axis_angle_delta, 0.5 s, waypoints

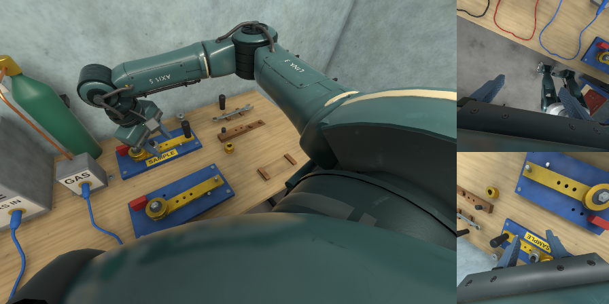R 469 -130 140, -2 -29 -96, -47 85 -25, 52. L 259 327 326, 0 0 -100, 0 -100 0, 110. Base. Head -41 50. Camera 87 -50 512, 49 -42 -77, -66 -76 0

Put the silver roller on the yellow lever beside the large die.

right position: 7.3 -6.5 0.2; rotation: -0.21 0.14 0.97 40.8
left position: 0.0 0.0 0.0
base: 0.0 0.0 0.0
